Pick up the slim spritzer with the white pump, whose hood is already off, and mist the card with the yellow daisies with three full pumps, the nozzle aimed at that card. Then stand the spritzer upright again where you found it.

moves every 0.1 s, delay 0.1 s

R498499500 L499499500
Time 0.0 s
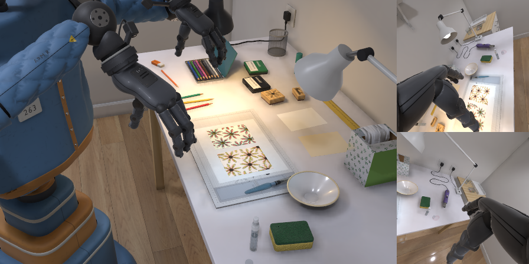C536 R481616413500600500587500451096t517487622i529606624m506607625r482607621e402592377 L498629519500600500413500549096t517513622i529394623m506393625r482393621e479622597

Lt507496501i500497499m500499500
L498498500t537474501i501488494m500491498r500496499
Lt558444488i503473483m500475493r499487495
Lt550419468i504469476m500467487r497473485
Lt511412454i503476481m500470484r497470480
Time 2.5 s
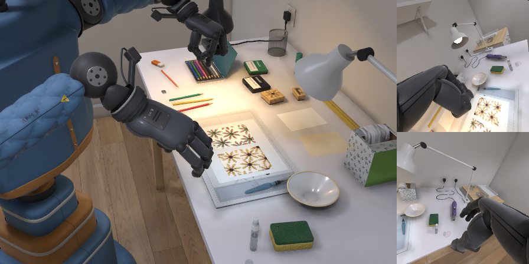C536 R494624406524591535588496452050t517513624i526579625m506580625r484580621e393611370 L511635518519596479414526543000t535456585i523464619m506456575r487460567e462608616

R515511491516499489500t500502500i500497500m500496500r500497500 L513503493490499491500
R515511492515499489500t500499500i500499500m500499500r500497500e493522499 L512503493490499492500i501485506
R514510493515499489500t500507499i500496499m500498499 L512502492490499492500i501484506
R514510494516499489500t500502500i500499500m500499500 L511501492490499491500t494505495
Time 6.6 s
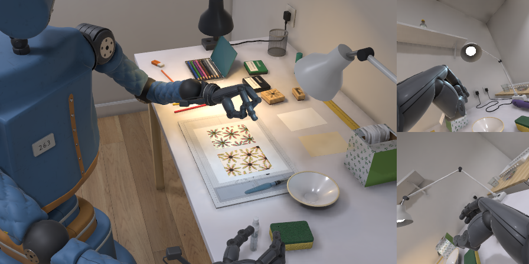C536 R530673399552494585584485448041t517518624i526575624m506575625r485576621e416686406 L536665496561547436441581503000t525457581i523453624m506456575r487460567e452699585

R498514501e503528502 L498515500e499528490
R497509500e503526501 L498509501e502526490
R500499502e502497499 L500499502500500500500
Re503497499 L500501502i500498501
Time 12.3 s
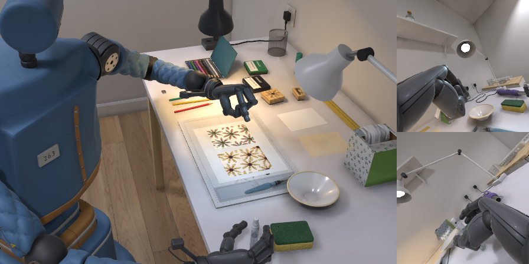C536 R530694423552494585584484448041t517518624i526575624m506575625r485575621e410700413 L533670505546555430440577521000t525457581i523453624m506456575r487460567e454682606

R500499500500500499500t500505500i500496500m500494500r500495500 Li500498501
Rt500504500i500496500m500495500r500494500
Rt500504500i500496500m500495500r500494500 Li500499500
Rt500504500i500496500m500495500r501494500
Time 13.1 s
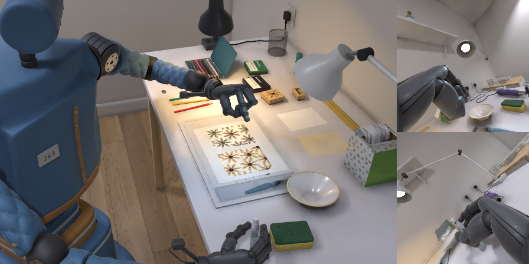C536 R530694423552493585584484448018t517528624i525565624m506562625r486561621e411700413 L533670505546555430440577521000t525457581i523453624m506456575r487460567e454682606

Rt500505500i500496500m500495500r501494500 Li500499500
Rt499500500i500501500m500495500r501494500
Rt500503499i500499499m500499499r500499499
Rt500505498i500498499r500501499
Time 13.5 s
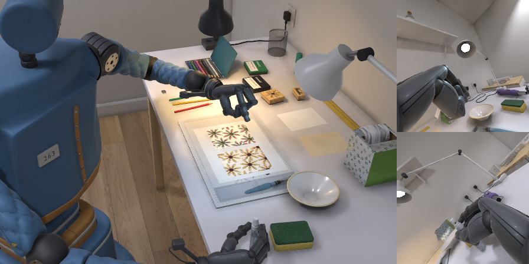C536 R530694423552493585584484448014t517529624i525563625m506557625r487554622e411700413 L533670505546555430440577521000t525457581i523453624m506456575r487460567e454682606

Rt500507498m500500499r500501500 Li500498501
Rt500506499i500497500
Rm500498500r500499500 Li500499500
Rr500498499
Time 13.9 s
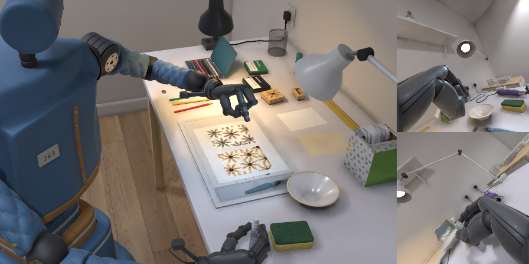C536 R530694423552493585584484448013t517531624i525563625m506558625r487556622e411700413 L533670505546555430440577521000t525457581i524452624m506456575r487460567e454682606

hold
hold
Rt500503499i500498499m500499499r500499500 Li500498501
Rt500501500i500499500m500499500r500500501
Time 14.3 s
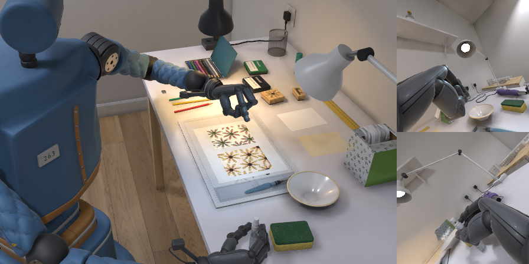C536 R530694423552493585584484448013t517531624i525563625m506558625r487555621e411700413 L533670505546555430440577521000t525457581i523453624m506456575r487460567e454682606

Rt500499500i500501500m500501500r500501500 Li500499500
Rt500499500i500502500m500502500r500502500
Rt500498500i500503500m500503500r500503499
Rt500498500i500503500m500503500r500503500
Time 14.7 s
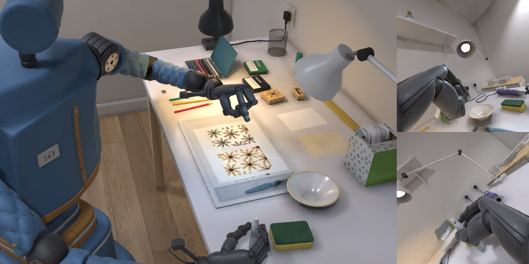C536 R530694423552493585584484448016t517529624i525564625m506559625r487556621e411700413 L533670505546555430440577521000t525457581i523453624m506456575r487460567e454682606

Rt500494500i501506500m500509500r499508500 Li500498501
Rt500493500i501508500m500512500r499512500
Ri500505500 Li500499500
Rr499508500
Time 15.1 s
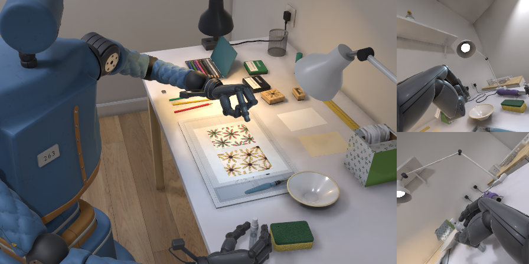C536 R530694423552493585584484448031t517523624i526572625m506570625r486566621e411700413 L533670505546555430440577521000t525457581i524452624m506456575r487460567e454682606

hold
hold
Li500498501
hold
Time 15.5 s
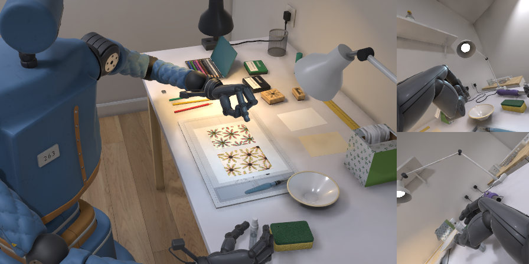C536 R530694423552493585584484448035t517521624i526572625m506573625r485572621e411700413 L533670505546555430440577521000t525457581i523453624m506456575r487460567e454682606

Li500499500
hold
hold
hold
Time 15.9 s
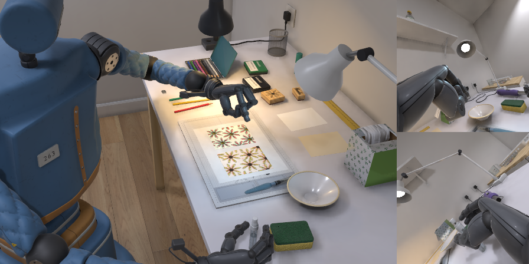C536 R530694423552493585584484448035t517521624i526572625m506573625r485572621e411700413 L533670505546555430440577521000t525457581i523453624m506456575r487460567e454682606

Li500498501
hold
Li500499500
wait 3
Li500498501
hold
Li500499500
Rt500505500i500497500m500496500r500497500
R497499500t500508500i499495500m500494500r500495500
R496499500500500501500i499495500m500494500r500495500
Rt500506500i499494500m500494500r500495500 Li500498501
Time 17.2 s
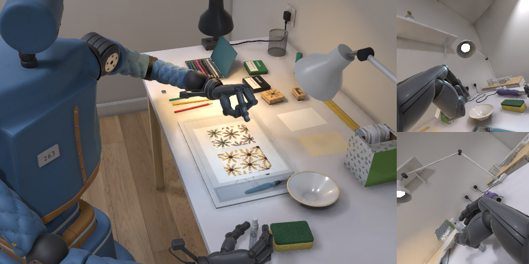C536 R530694423552493585584484448025t517527624i526569625m506568625r485569621e410700413 L533670505546555430440577521000t525457581i523453624m506456575r487460567e454682606

R498498499t500505500i499494500m500494500r500495500
Rt500505500i499494500m500494500r500495500 Li500499500
Ri499494500m500494500r500494500
Rt500500499i500499499m500494499r500494500
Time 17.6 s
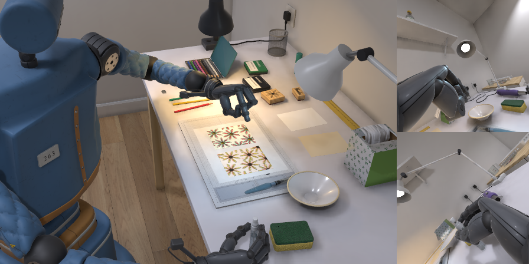C536 R529694423552494585584485448014t517531624i525563625m506561625r486562621e410700413 L533670505546555430440577521000t525457581i523453624m506456575r487460567e454682606

Ri500500499m500493499r501494500
Rt501507498i500495499m500499499r501493500 Li500498501
Rt501510498
Li500499500
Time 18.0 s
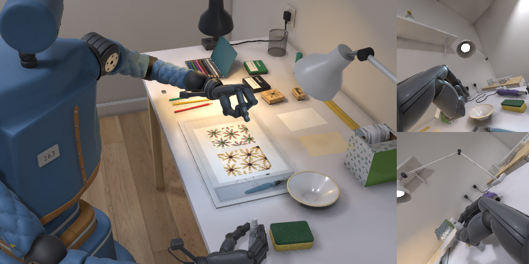C536 R529694423552494585584485448013t517530624i525562625m506558625r487555622e410700413 L533670505546555430440577521000t525457581i523453624m506456575r487460567e454682606

Rt500507499r500498499
Ri500494498m500498499
hold
Li500498501
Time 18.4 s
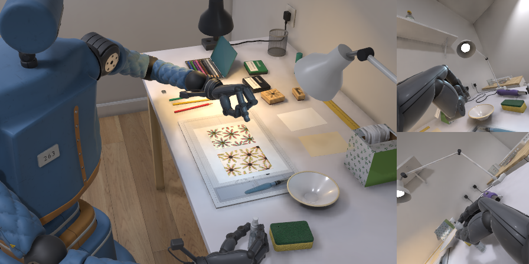C536 R529694423552494585584485448013t517531624i525562625m506558625r487554622e410700413 L533670505546555430440577521000t525457581i523453624m506456575r487460567e454682606

hold
Li500499500
hold
Ri500496499m500500501
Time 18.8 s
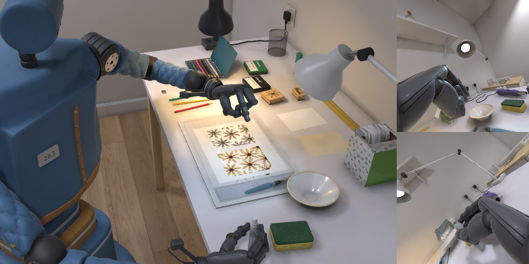C536 R529694423552494585584485448013t516530624i525561625m506558624r487554621e410700413 L533670505546555430440577521000t525457581i523453624m506456575r487460567e454682606

hold
Rt501511497i500495499m500499500 Li500498501
Rt502519494i499490497m500495498r500497499
Rt503528490i499484494m500493496r500496498 Li500499500
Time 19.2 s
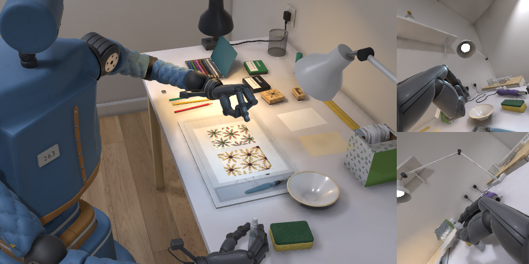C536 R529694423552494585584485448012t517531624i525562625m506558625r487555622e410700413 L533670505546555430440577521000t525457581i523453624m506456575r487460567e454682606

Rt503530488i499482493m500492496r500495498e501497495
Re500496490
Re500495488
Re500495489 Li500498501
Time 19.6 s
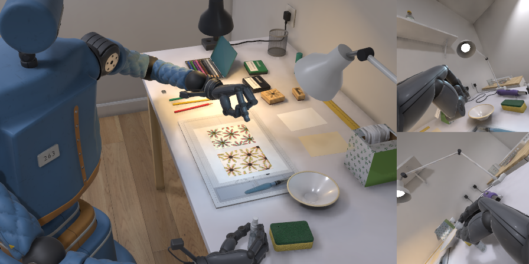C536 R529694423552494585584485448010t516533624i525561625m506557625r487554621e409699409 L533670505546555430440577521000t525457581i523453624m506456575r487460567e454682606

R498494503
R499485509498501500500e499497491 L499499501500502499500i500499500
R500479517495502500500e498496488 L499499501499504499500
R500479523491504499500e499495488 L499499499499504500500
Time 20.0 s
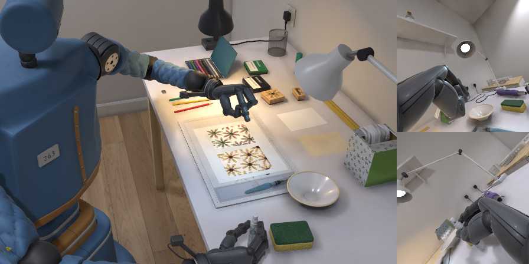C536 R530690426553496585583484447010t516533624i525561625m506557625r487554621e408698404 L533670506545554429441578522000t525457581i523453624m506456575r487460567e454680607

R500484527488506498500e501492486 L500499499499504500500
R500487527487506498500e505483480 L500500499499504499500i500498501
R500490526487505499500e511472474 L500500498499503499500
R500491526487506498500e517464474 L500500497499503500500i500499500
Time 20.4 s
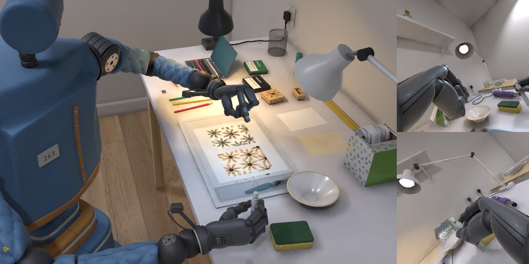C536 R531685437560510580578472444010t516533624i525561625m506557625r487554621e409690395 L533671505541553426443578524000t525457581i523453624m506456575r487460567e455678608

R500493526486506498500e520463482 L500501497499504500500
R500495526486506497500e519472494 L500502498499504499500
R500496526486506496500e517482504 L500501497498504499500
R499497527486506495500 L501502496498504500500i500498501
